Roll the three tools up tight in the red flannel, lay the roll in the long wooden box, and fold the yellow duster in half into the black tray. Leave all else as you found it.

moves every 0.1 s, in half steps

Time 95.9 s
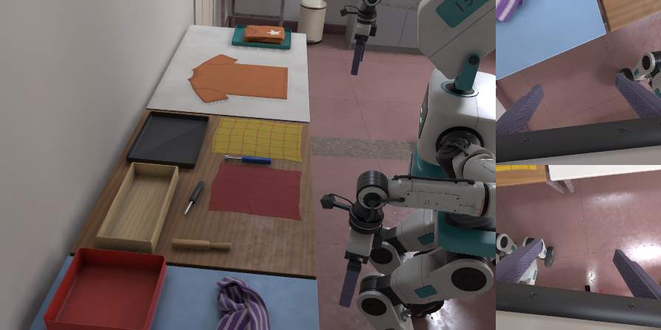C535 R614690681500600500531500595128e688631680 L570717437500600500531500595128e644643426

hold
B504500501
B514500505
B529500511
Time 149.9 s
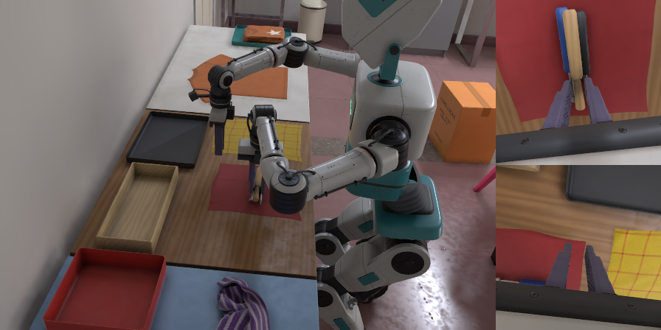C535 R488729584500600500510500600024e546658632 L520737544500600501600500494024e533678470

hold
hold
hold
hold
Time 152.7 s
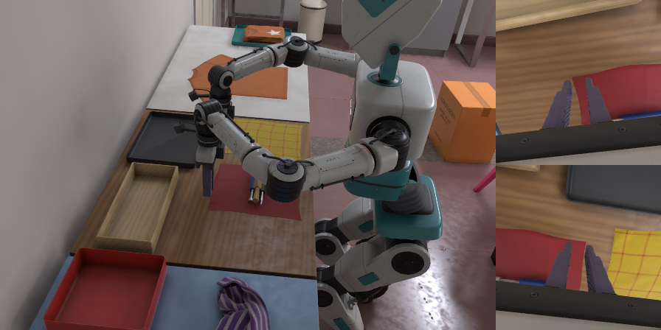C535 R488729584500600500510500600024e546657632 L483729530500600500510500599024e531672473

R500514500 L500514500
R500530502 L500530500
R500544502 L500544498
R498550502 L498550500
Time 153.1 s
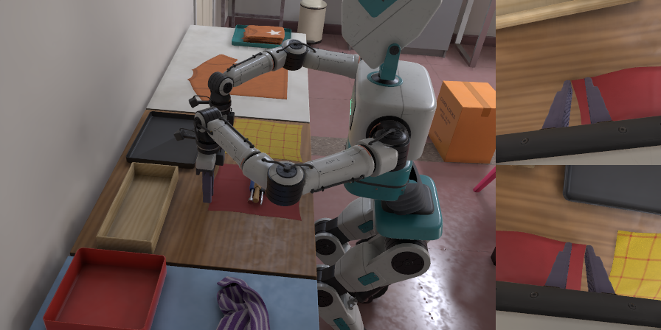C535 R488736584500600500510500600024e546660632 L483736530500600500510500599024e531675473

R500544502 L498544500
R500534500 L500534500
R500526500 L502526500
R500522500500500500495 L500522500500500502495
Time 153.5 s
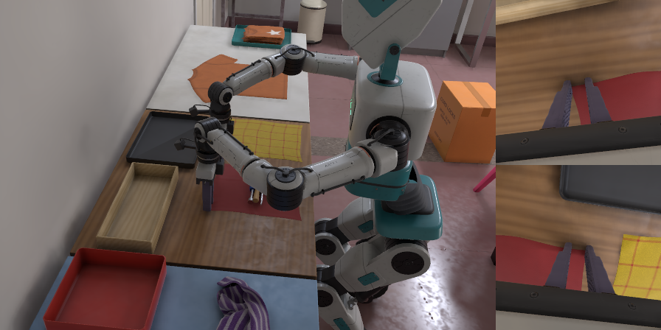C535 R488743585500600500510500600024e545665633 L483743530500600500510500599024e531678473

R498512498 L500514500
R500508498500500500490 L500510502500500500490
R500508498500500500490
R500508498500500500490 L500510500500500498493
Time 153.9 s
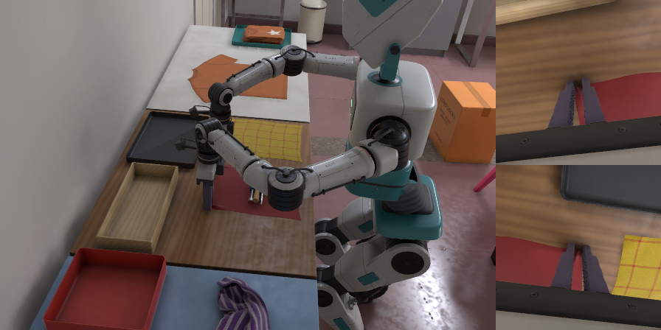C535 R488743584500600499510501600015e545665632 L483743530499600500510500599014e531679473

R500508498502500500493 L500510502
R500508498502500500493 L500510500498498500495
R499508496500500500493 L500510500
R500508498500500500494 L500510500
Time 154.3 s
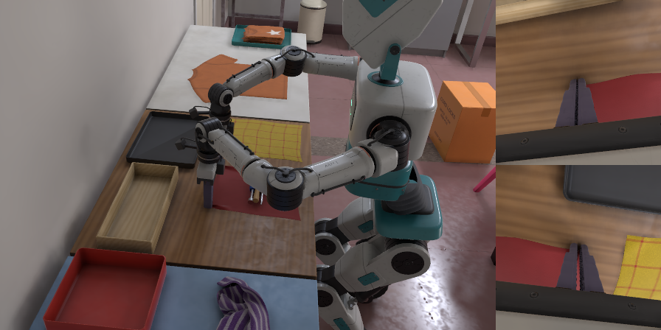C535 R488743583500600499510501600005e545666631 L483743531499600500510500600002e531679473

hold
R500508502502500498495 L500510498500500498500
hold
hold
